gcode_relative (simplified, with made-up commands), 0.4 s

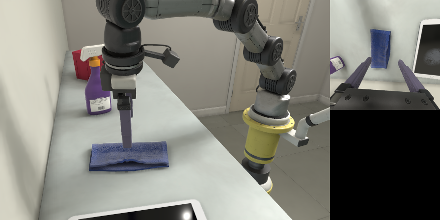R 552 134 121, -6 -20 -98, 29 93 -21, 80. Camera 652 556 374, -36 -82 -45, -92 38 3

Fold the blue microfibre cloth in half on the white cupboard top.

M2
